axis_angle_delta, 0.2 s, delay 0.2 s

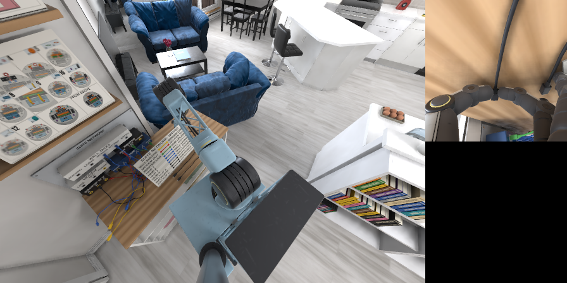R 805 -92 833, 7 42 -91, -92 38 11, 7, tips 0 -17 158, 30 109 168, 0 13 161, -30 98 175. Base. Camera -6 158 1898, 41 -35 -84, -65 -76 0

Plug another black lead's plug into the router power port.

position: 0.0 0.0 3.0; rotation: -0.13 -0.98 0.15 0.5; gripper: 0.0; thumb: 0.0 1.0 -0.6; index: 0.0 -1.3 0.7; middle: 0.0 -1.6 -0.9; ring: 0.0 -0.8 0.3
